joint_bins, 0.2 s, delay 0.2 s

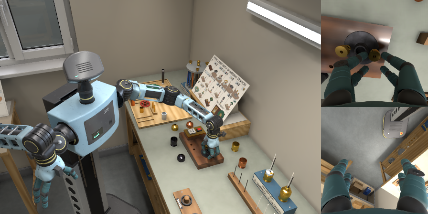R joints 37 135 -9 116 -42 102 102, 271 -389 424, 0 0 -100, 0 100 0, 112, tips 19 -66 131, 19 66 131, -19 66 131, -19 -66 131. L joints 64 49 -67 71 -107 87 -14, 552 351 73, 0 0 -100, 84 -54 0, 28, tips 19 22 131, 19 -23 131, -19 -22 131, -19 22 131. Torso joints 766. Base. Camera 854 -699 1175, -41 69 -59, 86 51 0

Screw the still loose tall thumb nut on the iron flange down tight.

128 128 128 128 128 128 128 255 128 128 128 128 128 128 128 128 128 128 128 128 128 122 133 117 124 130 207 64 128 128 128 128 128 128 128 128 128 128 128 128 128 128 128 128
